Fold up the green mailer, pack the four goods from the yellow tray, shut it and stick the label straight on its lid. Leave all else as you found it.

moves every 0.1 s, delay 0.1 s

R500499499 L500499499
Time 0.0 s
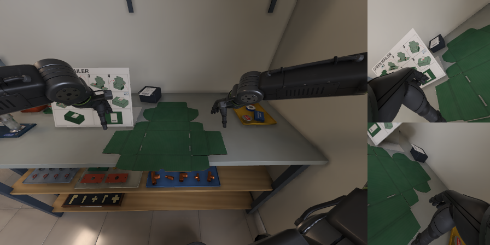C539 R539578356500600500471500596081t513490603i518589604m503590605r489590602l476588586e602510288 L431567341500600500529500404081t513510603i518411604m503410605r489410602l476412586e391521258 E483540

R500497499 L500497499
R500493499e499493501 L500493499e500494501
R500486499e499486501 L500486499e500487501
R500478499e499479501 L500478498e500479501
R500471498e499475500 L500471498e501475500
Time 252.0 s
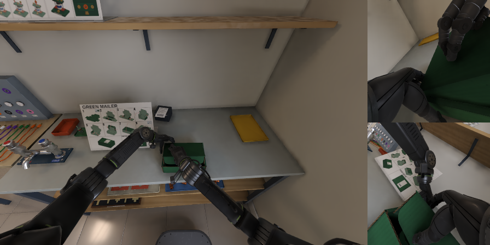C544 R488645336479590538458456580067t514499604i520579606m505578605r492533556l483532550e565625254 L477659359518597484424504435081t513510603i517410604m503410605r489410602l476412585e423604285 E500545

R499507498486503492500r499500500 Li501502500
R499505499483503491500 Li501503501
R499506499482502491500 L500499499i501505502
R499506499481500491500t499506500m500497500e488492527 L500499499500500500500i501507503
R498506499481500491500t499509501i500496501m500495500r500501498l500500498e491489532 Li501507502
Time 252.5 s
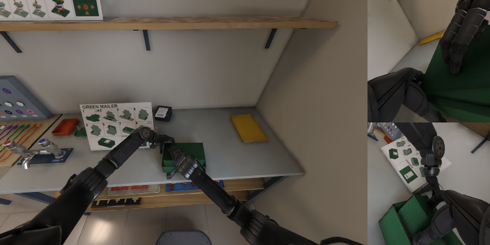C544 R488648335490598519458479588069t513498605i520580605m505580605r491533556l482532550e560624261 L477659359518597484424504435081t513510603i517412604m503410605r489410602l476412585e423604285 E500545

R498507500480499490500t499511501r500500497e493485536 Li501508502
R499507501481500490500t499512500i500495500m500494500e494483537 Li501508502
R499509502485500492500t499513500i500495500m500493500r500500498l501500498e495485531 Li501507502
R500510504489500495500e497488523 Li501507502
Rt499493500i500502500m500504501r500500502l500500501e498493514 Li501506501
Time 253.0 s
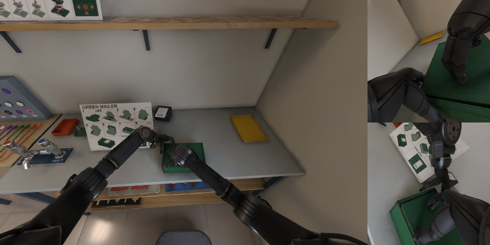C544 R488651335502600494457506590052t513509605i520575606m505573605r491533553l482533548e558618274 L477659359518597484424504435081t513510603i518416606m503410605r489410602l476412585e423604285 E500545

R502505500i500505500r500500502 Li501506501
Ri500507499m500507500
Ri500508499m500507500r500500501l500500501
Rm500508500r500500501 Li502507502
Ri499508500m500508501
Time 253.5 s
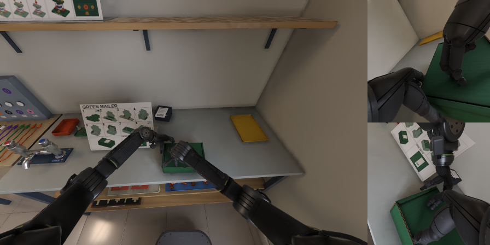C544 R487651336503600492456508590062t512500605i520575605m505576604r491533555l482532549e558617276 L477659359518597484424503435081t513510603i517416606m503410605r489410602l476412585e423604285 E500545

R501499499t500504500i500496500m500495501e501496506 L499493500t500496501i501503501m500505500r500506500l500504502
R501487497t500509500i500490500m500488501e508490515 L497481502i501500500
R508478497500496500500t500510499i500491499e523484521 L495469504t500496501i501499500m500505500
R519472498504488503500t500509500m500495500e540483516 L495461505500500500500t500495501i500499500m499500500l500502501
R533474500507479507500t500508500i500496500m500496500e555483506 L496459497501500500500t500486502i499505501m500502500l500501501
R545477503509471510500t501508500i499494500m500494499e565483496 L497457485503500501500t500499500i500500499
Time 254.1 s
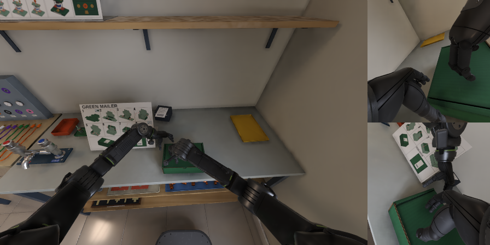C544 R491645335502600494450506586042t513511605i520566605m505565605r491533555l482532550e570612280 L476649360518597484424503435076t513504605i518416606m503415605r489416602l476416588e419601285 E500545

R552479505510467512500t500500499i500498500m500498500e568481488 L490460470506501501500t500497500i500499499
R554480507511466513500t500502500i500499500m500498500 L479466459509502502500t500490500i500503500m500504500
R552480508512466514500m500501500 L468471452511503502500t500504499i500499500m500501500
R548481510513468515500t500501500m500501500 L463474450512503502500
R542483512515477519500 L461475449513503501500m500498500
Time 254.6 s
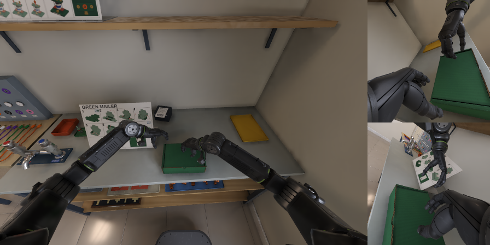C544 R511637338485599506416484552034t513516605i520563605m505562605r491533555l482532550e596602276 L467634347515599495423509437066t513498605i518419606m503418605r489416602l476417588e399597271 E500545

R534486513516490525500 L461475449513503501500
R527490513516502531500 L469479458510503501500
R523493514516508533500 L482487473506502501500
R518497512514509528500
R512500508509506517500
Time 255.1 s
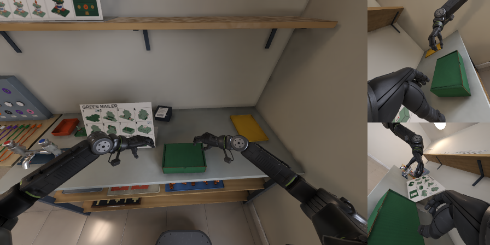C544 R523631345448582525427442536034t513516604i520562605m505563605r491533555l482532550e601606264 L454625331514598510421517442075t513504604i518417606m503417605r489416602l476417588e384587255 E500545

hold
hold
R500499499
L500499498
hold
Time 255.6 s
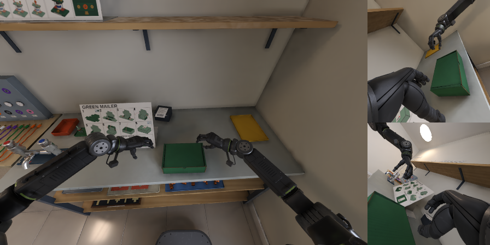C544 R525631346441574531434433535034t513516604i520562605m505563605r491533555l482532550e599609260 L454626331514599510421517442075t513504604i518417606m503417605r489416602l476417588e384587255 E500545

L500499499
B502503503
B508512509
B516525519
B524536528
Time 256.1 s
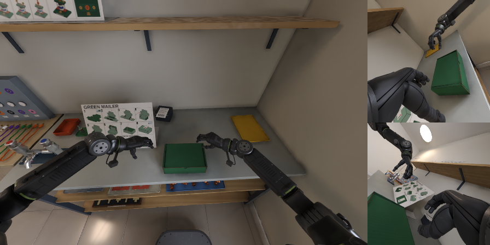C544 R524631347440574532435433535034t513516604i520562605m505563605r491533555l482532550e595609264 L453625331513599510420517442075t513504604i518417606m503417605r489416602l476417588e380587256 E500545

B529545535
B531549538
B531549537
B528544534
B523536528
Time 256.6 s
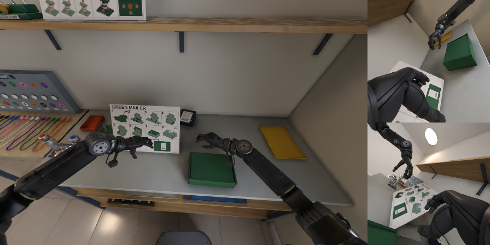C544 R525631346441575531434433535034t513516604i520562605m505563605r491533555l482532550e598609262 L454626330514598510421517442075t513504604i518417606m503417605r489416602l476417588e383587254 E500545

B515524519
B507511509
hold
hold
hold
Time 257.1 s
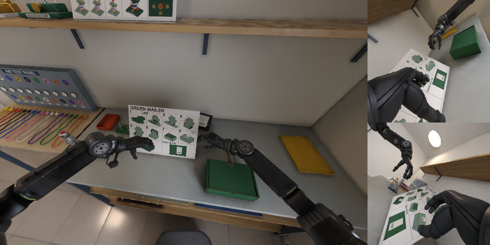C544 R526631346441574531434433535034t513516604i520562605m505563605r491533555l482532550e601609259 L455625330514599510421517442075t513504604i518417606m503417605r489416602l476417588e385587254 E500545

hold
hold
hold
hold
hold
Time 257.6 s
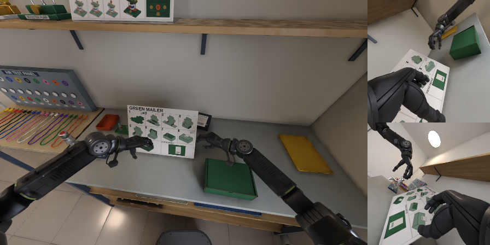C544 R525631346441574531434433535034t513516604i520562605m505563605r491533555l482532550e600609260 L454626331514599510421517442075t513504604i518417606m503417605r489416602l476417588e385587254 E500545

hold
hold
hold
hold
R500503499e499504501 L500503499e501504501
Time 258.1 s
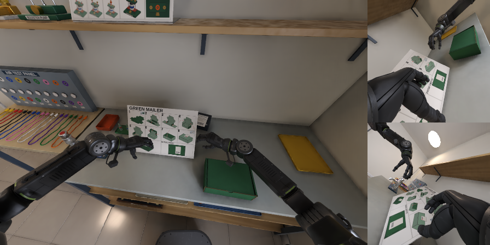C544 R525631346441574531434433535034t513516604i520562605m505563605r491533555l482532550e599609260 L454626331514599510421517442075t513504604i518417606m503417605r489416602l476417588e384587255 E500545

R501511498e499512501 L501511498e500512501
R501520498e499521500 L501520498e501521501
R500528499e498527500 L500528499e501527500
R500531500e497529500 L500531500e501529500
R500529499e498528501 L500529499e501529500
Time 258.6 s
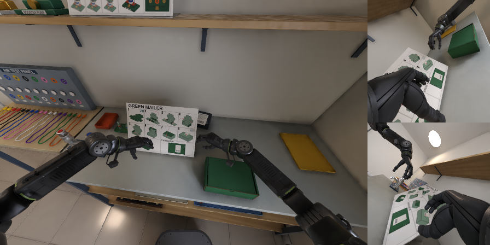C544 R525632346441574531434433535034t513516604i520562605m505563605r491533555l482532550e599611260 L454626331514599510421517442075t513504604i518417606m503417605r489416602l476417588e384589255 E500545

R500523499e501525501 L500523499e500526501
R500514499e503518502 L500513499e500519501
R501505499 L500505499
hold
hold
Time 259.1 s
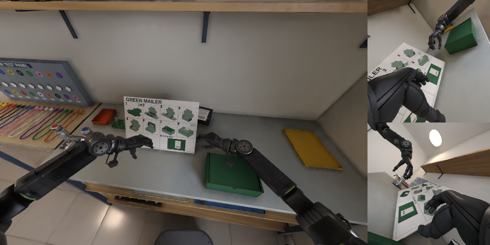C544 R525631346441574531434433535034t513516604i520562605m505563605r491533555l482532550e600609260 L454625331514599510421517442075t513504604i518417606m503417605r489416602l476417588e384587255 E500545

R500500499
hold
hold
R508501521501506501500
R517501544502513502500
R523502562502518503500
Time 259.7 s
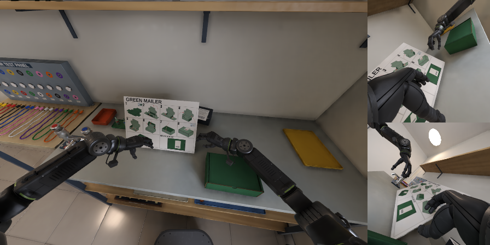C544 R527631353442573535437432538034t513516604i520562605m505563605r491533555l482532550e597610263 L454625331514599510421517442075t513504604i518417606m503417605r489416602l476417588e384587255 E500545

R524502567502520503500
R524503568502520502500
R523503566503521502500e468497535
R517506560503521502500
R508511553502520501500
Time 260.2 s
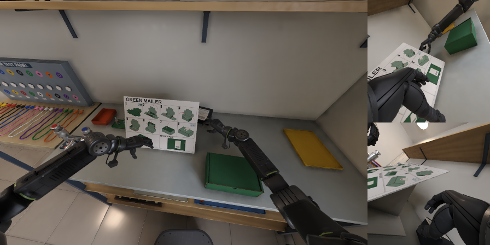C544 R537633382451570553453428552034t513516604i520562605m505563605r491533555l482532550e584610276 L454626331514599510421517442075t513504604i518417606m503417605r489416602l476417588e384587255 E500545

R497517544501520500500
R489520535500519500500
R489516521500514499500
hold
hold
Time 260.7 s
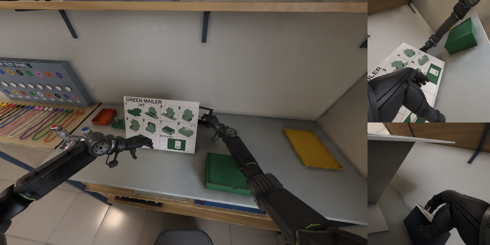C544 R535640396464569563466428560034t513516604i520562605m505563605r491533555l482532550e569610283 L454626330514599510421517442075t513504604i518417606m503417605r489416602l476417588e384587254 E500545

hold
hold
hold
R497499504
R495499509
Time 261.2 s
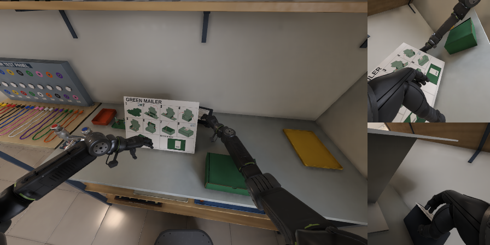C544 R535640396465569563466428561034t513516604i520562605m505563605r491533555l482532550e568610284 L454626331514599510421517442075t513504604i518417606m503417605r489416602l476417588e384587255 E500545

R493499513
R493500513
R492499513
R492499512
R494499508
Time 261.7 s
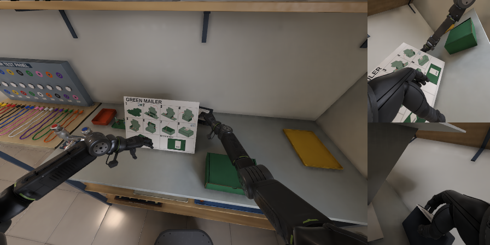C544 R531640402465569563466428560034t513516604i520562605m505563605r491533555l482532550e561604291 L454626331514599510421517442075t513504604i518417606m503417605r489416602l476417588e384587254 E500545

hold
hold
hold
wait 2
R501498498
hold
